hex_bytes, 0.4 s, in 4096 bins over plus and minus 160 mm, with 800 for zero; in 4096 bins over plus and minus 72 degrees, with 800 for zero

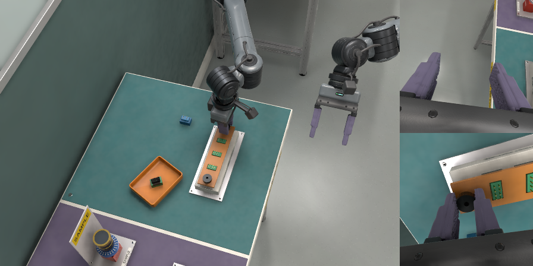R -19 1231 787, 0 100 0, -39 0 -92, 24. L 237 1065 638, -24 66 -71, -95 0 32, 68. Base. Camera 1302, -7 85 53, 100 8 0

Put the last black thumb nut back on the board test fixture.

7FB8017E9806806D0EDAB800800800800800800459800800800
